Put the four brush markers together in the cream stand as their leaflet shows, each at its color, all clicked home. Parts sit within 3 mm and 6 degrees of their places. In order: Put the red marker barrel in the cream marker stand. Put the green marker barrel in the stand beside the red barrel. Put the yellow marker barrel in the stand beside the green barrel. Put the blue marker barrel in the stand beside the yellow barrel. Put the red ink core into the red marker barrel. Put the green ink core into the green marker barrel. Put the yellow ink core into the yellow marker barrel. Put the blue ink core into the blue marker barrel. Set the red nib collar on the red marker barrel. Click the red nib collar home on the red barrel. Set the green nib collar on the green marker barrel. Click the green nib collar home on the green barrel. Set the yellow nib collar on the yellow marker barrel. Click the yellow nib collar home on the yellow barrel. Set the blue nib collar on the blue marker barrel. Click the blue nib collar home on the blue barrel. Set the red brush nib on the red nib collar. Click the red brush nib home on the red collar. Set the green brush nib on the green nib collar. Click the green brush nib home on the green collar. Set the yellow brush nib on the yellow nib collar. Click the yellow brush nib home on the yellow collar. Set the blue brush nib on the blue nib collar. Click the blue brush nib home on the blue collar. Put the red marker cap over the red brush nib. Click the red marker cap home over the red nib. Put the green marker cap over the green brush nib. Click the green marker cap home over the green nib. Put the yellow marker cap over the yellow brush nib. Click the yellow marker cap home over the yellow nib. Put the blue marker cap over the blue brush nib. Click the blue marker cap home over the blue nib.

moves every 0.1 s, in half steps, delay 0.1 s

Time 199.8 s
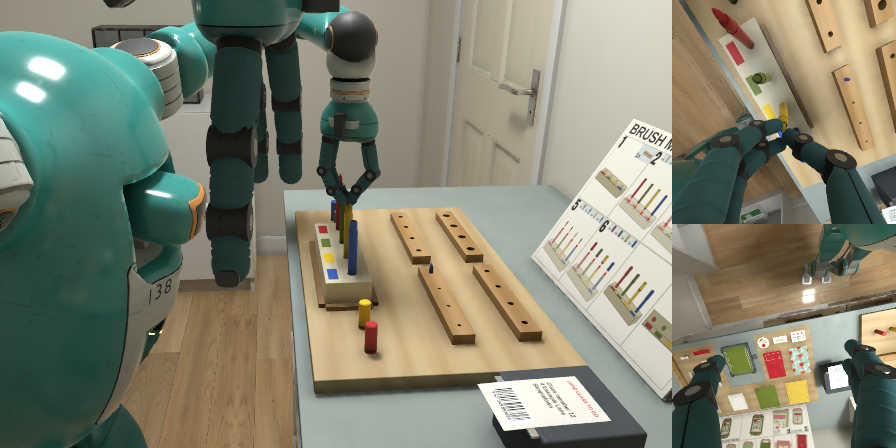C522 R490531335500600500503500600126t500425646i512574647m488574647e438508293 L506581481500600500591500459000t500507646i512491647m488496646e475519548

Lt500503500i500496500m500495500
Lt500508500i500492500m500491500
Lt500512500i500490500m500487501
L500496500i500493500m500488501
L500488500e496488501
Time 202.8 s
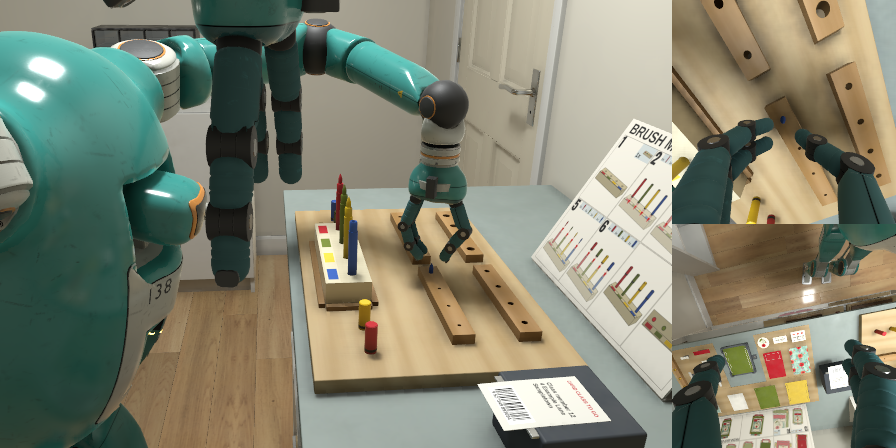C522 R489531335500600500503500600126t500425646i512574647m488574647e438508293 L541606481500600500591500459018t500518645i512483647m488483647e492533535

L500526500t500497499i500503499m500503499
L500518500t500499500i500501500m500501500
L500510500
hold
hold
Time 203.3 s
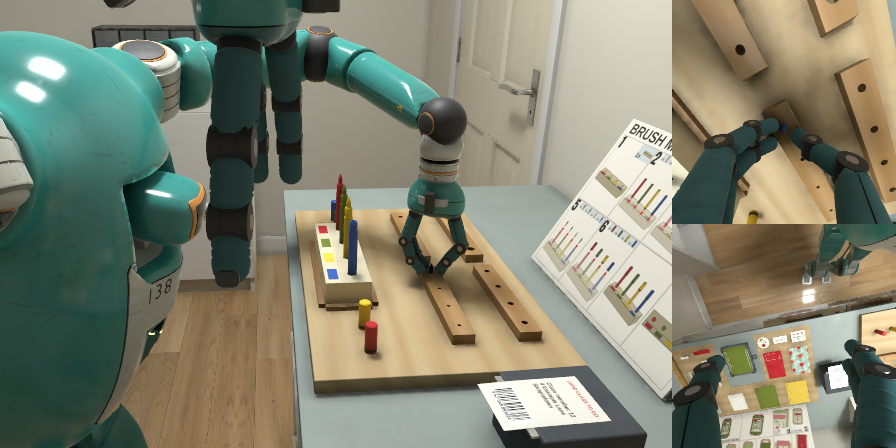C522 R490531335500600500503500600126t500425646i512574647m488574647e438508293 L541610481500600500591500459013t500516645i512486647m488486647e493535535

hold
Lt500497500i500504499m500498500
hold
Lt500497500
Lt500496499i500504499m500498500
Lt500496499i500504499m500498500
Lt500496499
Lt500496499i500504498
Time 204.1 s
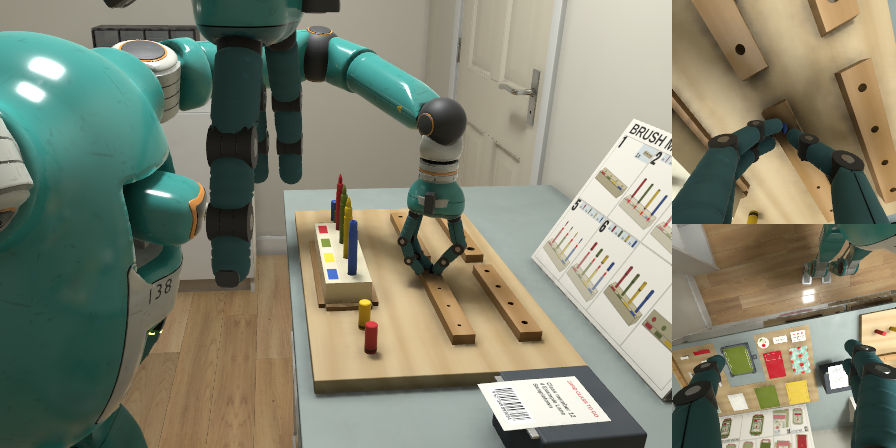C522 R490531335500600500503500600126t500425646i512574647m488574647e438508293 L541610481500600500591500459006t500510645i512491646m488483647e493535535

Lt500496499i500504498
hold
Li500504498
hold
hold
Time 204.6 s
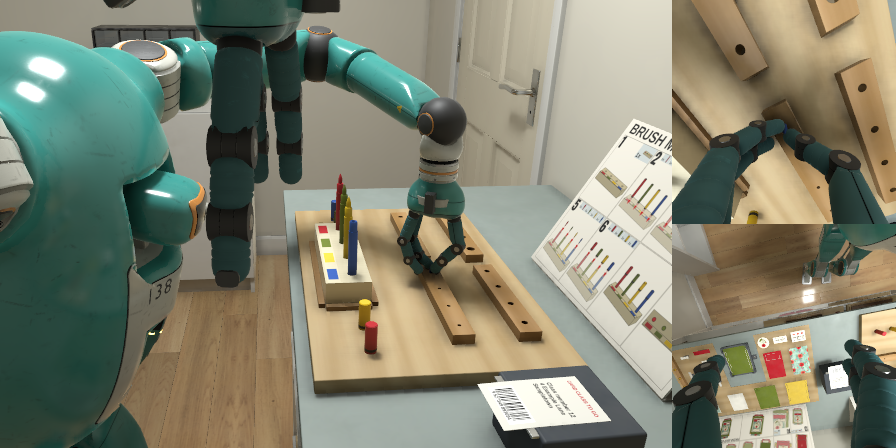C522 R490531335500600500503500600126t500425646i512574647m488574647e438508293 L541610481500600500591500459004t500508644i512492645m488482647e493535535

L500494500
L500484500
L500468500
L496458498
L481446492
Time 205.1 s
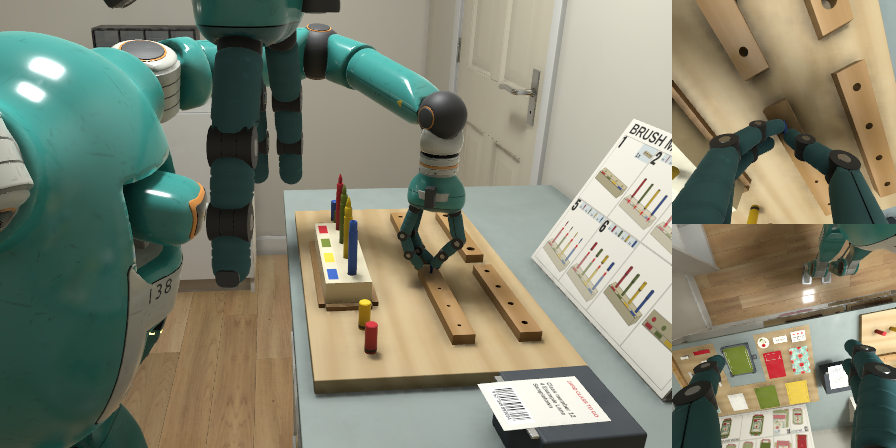C522 R490531335500600500503500600126t500425646i512574647m488574647e438508293 L541605481500600500591500459004t500508644i512493645m488482647e492532536

L468438484
L457436480e488462507
L450438477
L448438474
L448438474
